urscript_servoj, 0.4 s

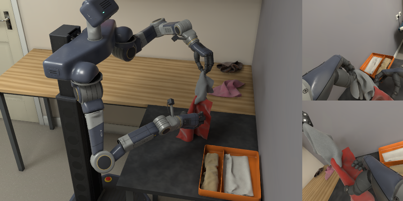R joints 46 32 -85 100 54 -28 54, 474 85 172, -6 94 -35, 100 8 3, 65, tips 15 9 125, 21 88 125, 4 89 125, -12 90 122, -28 91 108. L joints 65 97 -67 108 93 -57 26, 502 153 373, 17 -27 -95, -87 40 -28, 0, tips 15 -45 121, 21 -57 125, 5 -55 124, -12 -51 121, -28 -53 110. Torso joints 571. Base. Camera 689 -1295 1129, -25 81 -54, 96 29 -1
servoj([0.8065, 0.5543, -1.4910, 1.7407, 0.9387, -0.4833, 0.9458]) # right
rq_move(83) # right
set_thumb([0.015, 0.009, 0.125]) # right
set_index([0.021, 0.088, 0.125]) # right
set_middle([0.004, 0.089, 0.125]) # right
set_ring([-0.012, 0.090, 0.122]) # right
set_little([-0.028, 0.091, 0.108]) # right
servoj([1.1298, 1.6907, -1.1630, 1.8805, 1.6156, -0.9958, 0.4521]) # left
rq_move(255) # left
set_thumb([0.015, -0.045, 0.121]) # left
set_index([0.021, -0.057, 0.125]) # left
set_middle([0.005, -0.055, 0.124]) # left
set_ring([-0.012, -0.051, 0.121]) # left
set_little([-0.028, -0.053, 0.110]) # left
set_torso([0.571])
set_base([0.000, 0.000, 0.0000])

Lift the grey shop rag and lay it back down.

servoj([0.6708, 0.5020, -1.3946, 1.7165, 0.7835, -0.4850, 1.0522]) # right
rq_move(68) # right
set_thumb([0.015, 0.004, 0.125]) # right
set_index([0.021, 0.090, 0.125]) # right
set_ring([-0.012, 0.089, 0.122]) # right
set_little([-0.028, 0.092, 0.108]) # right
servoj([1.1297, 1.6923, -1.1603, 1.8789, 1.6185, -0.9975, 0.4514]) # left
set_thumb([0.017, -0.059, 0.115]) # left
set_index([0.020, -0.045, 0.121]) # left
set_middle([0.005, -0.051, 0.122]) # left
set_torso([0.570])
set_base([0.000, 0.000, 0.0001])
